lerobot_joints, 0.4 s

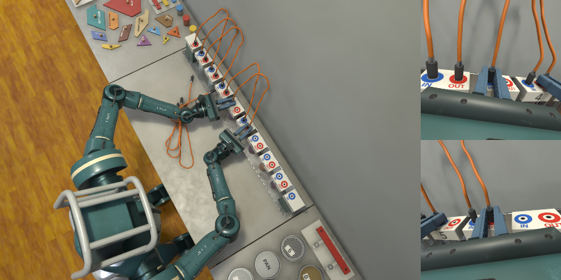R joints 76 -9 -111 63 -19 -64 -63, 631 148 151, 97 25 4, 25 -97 0, 12. L joints 55 59 -80 96 -53 -33 -53, 629 281 152, 98 -19 3, -19 -98 1, 12. Torso joints 327. Base. Camera 235 -140 1429, 17 23 -96, 88 -48 4
{"right_j1.pos": 75.9, "right_j2.pos": -8.6, "right_j3.pos": -111.3, "right_j4.pos": 63.2, "right_j5.pos": -18.6, "right_j6.pos": -64.1, "right_j7.pos": -63.1, "right_grip.pos": 11, "left_j1.pos": 54.7, "left_j2.pos": 59.0, "left_j3.pos": -79.8, "left_j4.pos": 96.2, "left_j5.pos": -52.6, "left_j6.pos": -33.5, "left_j7.pos": -53.1, "left_grip.pos": 11, "t1.pos": 327.3, "forward.pos": 0.0, "left.pos": 0.0, "turn_left.pos": 0.0}

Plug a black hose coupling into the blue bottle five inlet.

{"right_j1.pos": 75.6, "right_j2.pos": -8.5, "right_j3.pos": -111.2, "right_j4.pos": 63.2, "right_j5.pos": -17.0, "right_j6.pos": -63.2, "right_j7.pos": -63.9, "right_grip.pos": 0, "left_j1.pos": 54.9, "left_j2.pos": 58.9, "left_j3.pos": -80.4, "left_j4.pos": 95.8, "left_j5.pos": -50.9, "left_j6.pos": -32.4, "left_j7.pos": -53.9, "left_grip.pos": 0, "t1.pos": 325.2, "forward.pos": 0.0, "left.pos": 0.0, "turn_left.pos": 0.0}
